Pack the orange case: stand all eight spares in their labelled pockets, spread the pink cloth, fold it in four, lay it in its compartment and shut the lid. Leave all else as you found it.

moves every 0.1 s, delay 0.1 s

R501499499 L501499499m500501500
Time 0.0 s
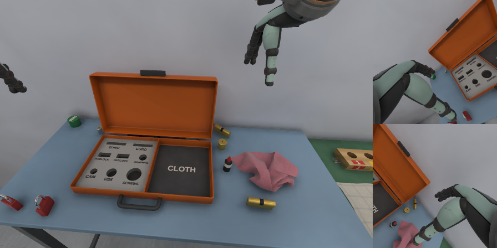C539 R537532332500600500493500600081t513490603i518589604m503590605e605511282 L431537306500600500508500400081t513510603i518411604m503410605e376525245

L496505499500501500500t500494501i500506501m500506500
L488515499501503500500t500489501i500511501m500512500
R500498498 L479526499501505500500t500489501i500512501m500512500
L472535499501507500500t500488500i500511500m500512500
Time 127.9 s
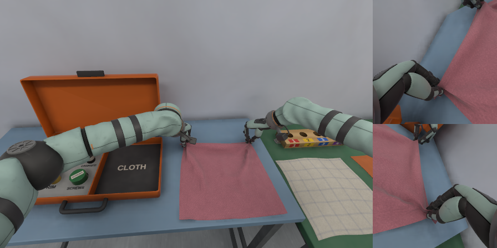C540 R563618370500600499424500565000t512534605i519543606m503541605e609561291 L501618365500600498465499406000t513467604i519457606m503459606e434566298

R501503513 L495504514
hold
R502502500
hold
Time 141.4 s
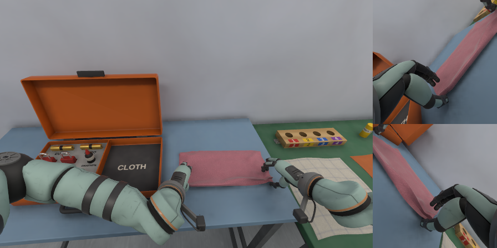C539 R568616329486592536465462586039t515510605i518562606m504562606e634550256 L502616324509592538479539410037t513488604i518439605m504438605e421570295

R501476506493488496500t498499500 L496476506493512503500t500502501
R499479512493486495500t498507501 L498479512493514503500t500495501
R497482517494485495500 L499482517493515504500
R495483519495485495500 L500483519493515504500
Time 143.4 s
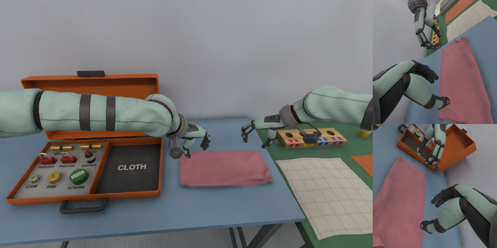C539 R556600349495600503409494540039t513515604i518566605m504568605e620538279 L512600338505600504416506446044t513488605i518433605m504431605e422538296

R470512505500482497500m500501500 L529512487499519502500
R469512506500482498500 L529512487500519501500
R470512506500482498500 L529513487500519501500m500499500
R473514505500482498500 L527514488499519502500i500499500
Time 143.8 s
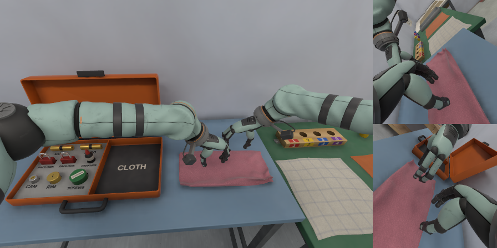C539 R543606352498600501401498513046t513510605i518568606m504569605e609545291 L525606333502600501404503473045t513489605i518432605m504432605e433546300

R477516504499483498500 L523516490499517502500
R484517503500490498500 L516518493500511501500
R490518501 L509518495
R495518499 L504518496
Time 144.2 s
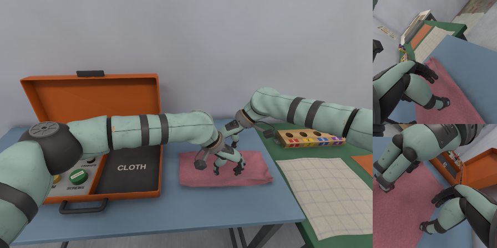C540 R534614354500600500400500494046t513510605i518569606m504569605e598552299 L534614329500600500400500494046t513490605i518431605m504431605e445556300

R498516498 L501517497
R499509499 L500510498
R499503499500500500500
L498500500
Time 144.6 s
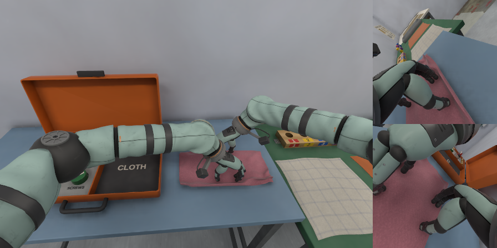C539 R534620354500600500400500494046t513510605i518568606m504568605e597557300 L535620329500600500400500493046t513490605i518431605m504432605e447561300

L499500500500501500500
Rt500501500 L499500500t499500500
Rt500504500i500497500m500498501 L498500500500500500500t499497500i500503500m500502500
Rt500506500i500495500m500496501 Lt499495500i500505500m500505500
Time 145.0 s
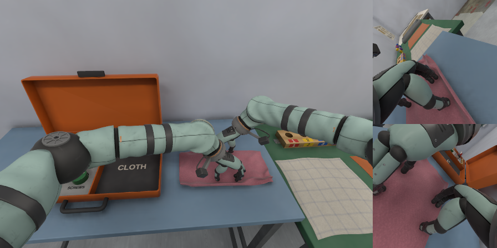C539 R534620354500600500400500494046t513509605i518568605m504568605e596557301 L535620329500600500400500494046t513490605i518431605m504431605e447562300

Rm500495500
Rt500505500i500495500m500495500 Lt500495500i500505500m500505500
Rt500505500i500494500m500495500 Li500505500m500504500
Ri500494500m500495500 Lt500496500i500505500m500504500
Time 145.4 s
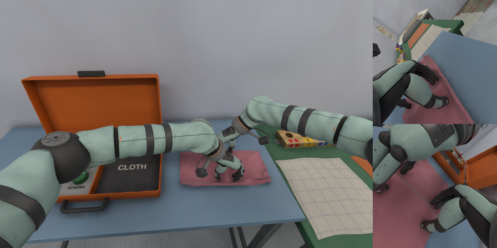C539 R534620354500600500400500494037t513513605i518564606m504563605e596557301 L535620329500600500400500494037t513486605i518436605m504437605e447562300

Rt500505500i500494500m500496500 Lt500495500i500505500m500504500
Rt500505500i500494500m500496501 Li500505500m500504500
Rt500505500i500494500m500496501 Lt500495500i500505500m500504500
Rt500505500i500494500m500495500 Lt500495500i500505500m500504500
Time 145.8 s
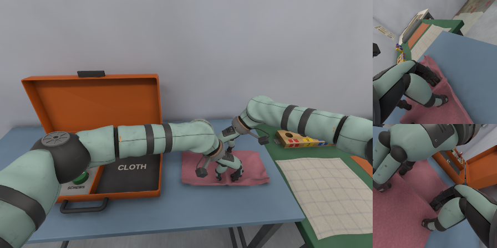C539 R534620354500600500400500494028t512517605i518557606m504558605e596557301 L535620329500600500400500494029t513483605i518442605m504441605e447561300

Rt500505500i500493500m500495500 Lt500495500i500505500m500504500
Rt500506500i500493500m500495500 Lt500494500i500505500m500504500
Rt500506499i500493499m500495500 Lt500494500i500505500m500504501
Rt500506499i500493499m500495500 Lt500494500i500505500m500504501
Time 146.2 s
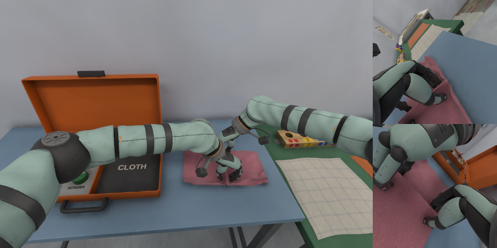C539 R534620354500600500400500494016t512522605i518550606m504551605e596557301 L535620329500600500400500494019t512479605i518447605m504446605e447561300

Rt500506500i500493500m500495500 Lt500494500i500506500m500505500
Rm500495500 Lt500493500i500506500m500506500
Rt501505500i500493499m500495500 Lt500493500i500506500m500506500
R501502499t501507500i500492498m500495500 Lt501493499i500507499m500505499
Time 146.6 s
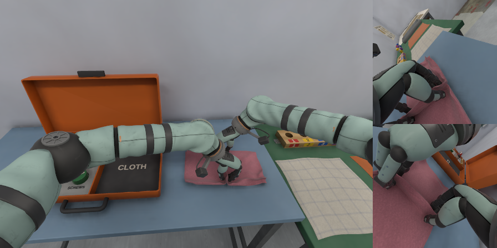C539 R533620354500600500400500494008t512525605i518545606m504546605e596557301 L535620330500600500400500494008t512473605i518453606m504452606e447561300

Rt501503499m500495500 L500501499t501493499i500507498m500506499
Rm500495500 Li500507498m500506499
Rt501506498i499498499m500500499 Lt500497499
Rt502519494i498490496m500496497 Li499501500m500506500
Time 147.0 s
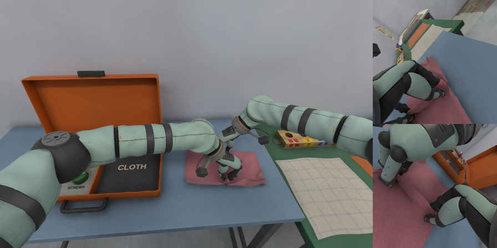C539 R534620354500600500400500494003t512526605i519542605m504541605e596557301 L535620330500600500400500494002t512471606i519457606m504456606e447561300

Rt504532487i497481491m500493495 Lt501488496i498506498m500503498
Rt506539479i497475485m501489493 Lt503474489i497514493m500507495
Lt505462480i497523487m501511492
Rt506538479 Lt506461478i497524486
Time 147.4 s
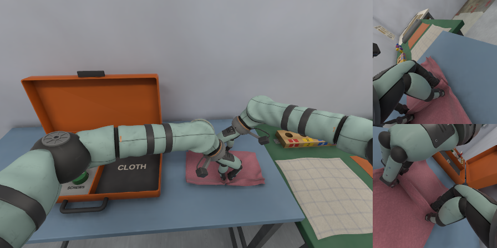C539 R534620354500600500400500494000t512529605i518541605m502542605e596557301 L535620330500600500400500494000t512470605i519459605m503457605e447561300

Ri497475485 Lt506461478i495523487m502513493
Rm502488493 Li496524486
R500499499 L499498499
R500489499 L499488499
R500475500 L500475499e499483502
R503461499500499500500 L503461499500499500500
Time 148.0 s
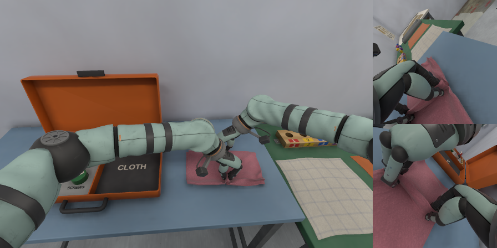C540 R534618354500600500400500494000t512530605i518542605m503543605e597556300 L535618329500600500400500494000t512469605i518458606m503457606e447560300

R507453499 L508453499
R514452502e505486496 L515453501m502514492
R521456504e505494497 L521456504500499500500
R526460506e505496496 L526459506
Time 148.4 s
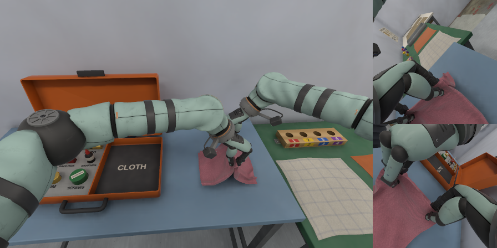C539 R538600355500600500400500493000t512530605i518542605m503543605e600548298 L539600330500600500400500493000t512469605i518458606m503457606e450549300

R528464507500499500500e502497499 L528463506
R523469506e499497500 L523470504
R516477503e498498501 L517478503
R507487501 L508487501
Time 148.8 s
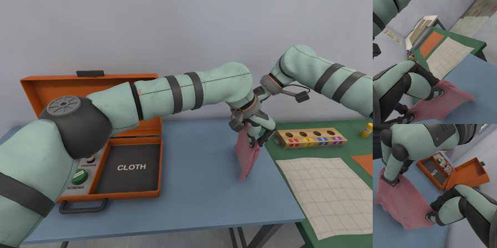C540 R549584358500600500400500492000t512530605i518542605m503543605e602546297 L550585333499600499400499493000t512469605i518458606m503457606e463541297

hold
R499498499
hold
hold
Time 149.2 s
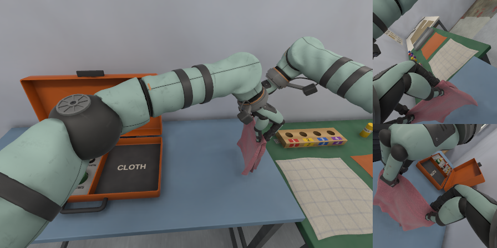C540 R551581359500600500400500492000t512530605i518542605m503543605e602545297 L553581334500600500400500493000t512469605i518458606m503457606e467540296

hold
L499498498
hold
hold
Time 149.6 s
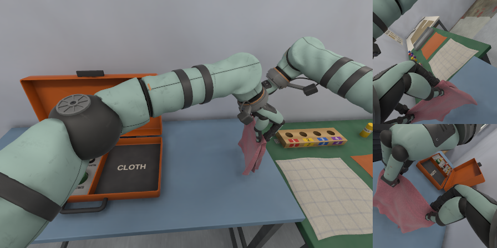C540 R551581358500600500400500492000t512530605i518542605m503543605e602545296 L553581334500600500400500492000t512469605i518458606m503457606e467540296

hold
hold
hold
hold
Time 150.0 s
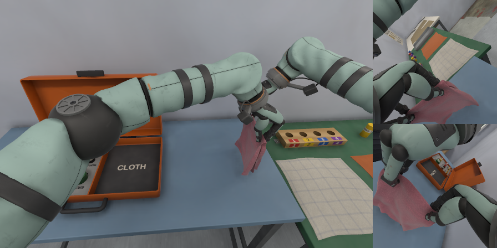C540 R551581358500600500400500492000t512530605i518542605m503543605e602545296 L553581334500600500400500492000t512469605i518458606m503457606e467540296

hold
hold
hold
hold
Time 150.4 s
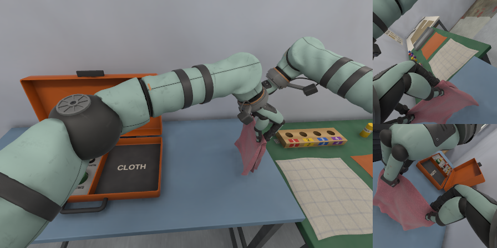C540 R551581358500600500400500492000t512530605i518542605m503543605e602545296 L553581334500600500400500492000t512469605i518458606m503457606e467540296

R489507498 L489508497
R478517497 L478517497500500499500
R466522497500500498500 L466521497500500496500
R458522497500500496500 L457522496500500494500
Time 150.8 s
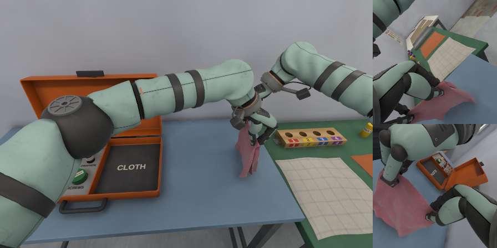C540 R547585358500600500400500492000t512530605i518542605m503543605e600547298 L548586333500600500400500492000t512469605i518458606m503457606e461542298

R455523496501500496500 L454524495500500492500e443521504
R456525495501500495500 L455526495500500490500e443527498
R459528495501500494500 L457529495500500488500e447536493
R461531495501500494500 L459531496501500487500
